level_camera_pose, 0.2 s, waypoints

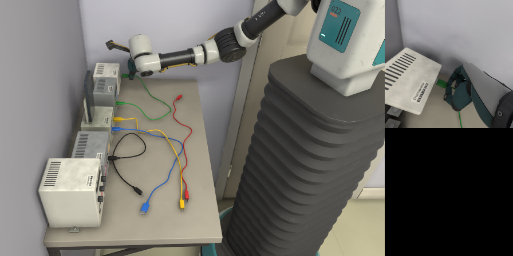R -178 750 1159, -17 99 -1, -2 0 100, 0, tips 17 37 106, 19 52 108, 6 44 65, -10 42 58, -21 41 52. Base. Camera 786, 6 65 76, 100 -9 0
R455688540483599499498500600000t500500500i500500500m500500500r500500500l500500500 B500500500

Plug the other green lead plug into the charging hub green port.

R455688540483598499498500600000t500504498i501496497l500499501
